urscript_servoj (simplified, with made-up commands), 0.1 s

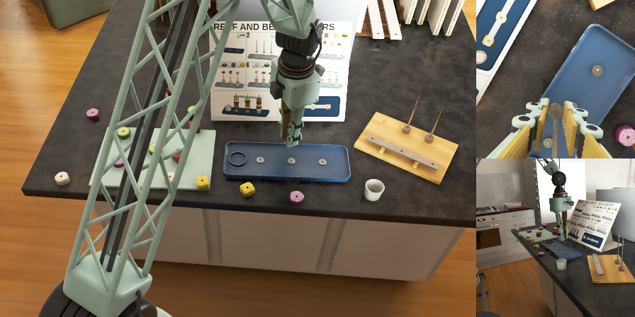R joints 26 36 112 -1 32 -142, 671 -313 83, 1 -1 -100, -89 -46 0, 25. Torso joints 163. Camera -220 -251 1018, 65 6 -76, 9 -100 -1
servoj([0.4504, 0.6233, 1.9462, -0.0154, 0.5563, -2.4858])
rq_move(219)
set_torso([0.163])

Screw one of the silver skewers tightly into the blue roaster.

servoj([0.4084, 0.5901, 2.0227, 0.0014, 0.5301, -2.7735])
rq_move(255)
